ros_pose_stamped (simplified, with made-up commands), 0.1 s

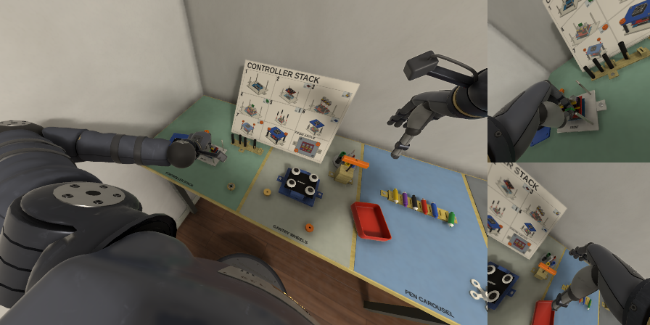R 523 -159 1093, 0 0 -100, 100 0 0, 96, tips 15 -12 123, 21 106 124, 4 106 125, -13 107 122, -28 104 102. L 429 351 869, 23 15 -96, -91 -33 -26, 0, tips 13 -44 123, 16 -55 125, 7 -45 62, -10 -43 56, -22 -42 51. Head 27 53. Camera 115 32 1361, 53 27 -80, 45 -89 0
right_pose: {position: {x: 0.5233, y: -0.1588, z: 1.0930}, orientation: {x: -0.707, y: -0.707, z: 0.000, w: 0.000}}
right_gripper: {position: 0.0960}
right_thumb: {thumb_x: 0.0149, thumb_y: -0.0120, thumb_z: 0.1231}
right_index: {index_x: 0.0211, index_y: 0.1056, index_z: 0.1242}
right_middle: {middle_x: 0.0040, middle_y: 0.1063, middle_z: 0.1253}
right_ring: {ring_x: -0.0125, ring_y: 0.1067, ring_z: 0.1216}
right_little: {little_x: -0.0281, little_y: 0.1043, little_z: 0.1022}
left_pose: {position: {x: 0.4293, y: 0.3515, z: 0.8685}, orientation: {x: -0.813, y: 0.566, z: -0.051, w: 0.125}}
left_gripper: {position: 0.0000}
left_thumb: {thumb_x: 0.0125, thumb_y: -0.0440, thumb_z: 0.1226}
left_index: {index_x: 0.0164, index_y: -0.0554, index_z: 0.1255}
left_middle: {middle_x: 0.0066, middle_y: -0.0450, middle_z: 0.0624}
left_ring: {ring_x: -0.0098, ring_y: -0.0433, ring_z: 0.0561}
left_little: {little_x: -0.0221, little_y: -0.0420, little_z: 0.0510}
head: {pan: 0.471, tilt: 0.931}

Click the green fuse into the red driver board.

right_pose: {position: {x: 0.5239, y: -0.1578, z: 1.0929}, orientation: {x: -0.707, y: -0.707, z: 0.000, w: 0.000}}
left_pose: {position: {x: 0.4281, y: 0.3528, z: 0.8628}, orientation: {x: -0.814, y: 0.566, z: -0.047, w: 0.122}}
left_thumb: {thumb_x: 0.0200, thumb_y: -0.0670, thumb_z: 0.1111}
left_index: {index_x: 0.0214, index_y: -0.0282, index_z: 0.1116}
left_middle: {middle_x: 0.0066, middle_y: -0.0449, middle_z: 0.0622}
left_ring: {ring_x: -0.0099, ring_y: -0.0435, ring_z: 0.0559}
left_little: {little_x: -0.0218, little_y: -0.0420, little_z: 0.0510}
